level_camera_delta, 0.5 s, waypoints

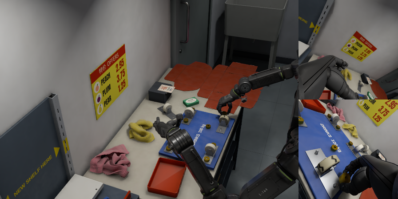R 374 1183 1582, 1 100 0, -99 1 11, 20, tips 13 21 105, 21 53 106, 5 54 105, -8 36 47, -18 35 43. L 47 866 1124, 34 23 91, 93 -22 -29, 81, tips 13 10 103, 18 -89 104, 3 -89 105, -11 -90 102, -24 -88 86. Base. Camera 1249, -2 56 83, 100 4 0

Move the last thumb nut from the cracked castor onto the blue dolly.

R474509512501547500485t502516496i498490497m500495498r500499500l500500500 L500500499 B500499500
